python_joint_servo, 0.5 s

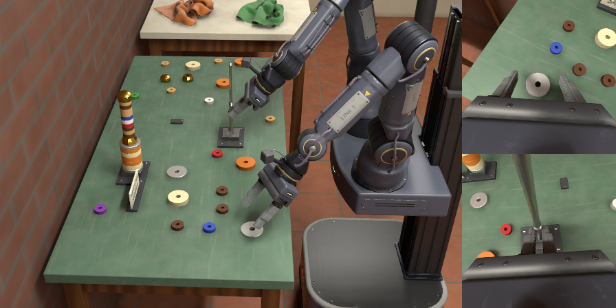R joints -61 34 -26 111 -67 29 92, 493 8 853, 69 0 -72, -1 -100 0, 11. L joints 3 3 -29 123 -52 4 32, 427 441 821, 61 24 -75, 36 -93 0, 77. Torso joints 343. Base. Camera 429 1582 1760, 4 -83 -56, -100 -4 0
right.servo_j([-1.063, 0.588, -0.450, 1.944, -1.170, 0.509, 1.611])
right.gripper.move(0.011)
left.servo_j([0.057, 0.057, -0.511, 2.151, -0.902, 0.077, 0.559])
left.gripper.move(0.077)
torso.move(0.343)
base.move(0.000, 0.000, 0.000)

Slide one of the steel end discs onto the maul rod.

right.servo_j([-1.065, 0.587, -0.452, 1.947, -1.174, 0.508, 1.614])
right.gripper.move(0.000)
left.servo_j([-0.172, 0.168, -0.815, 2.172, -0.877, -0.068, 0.565])
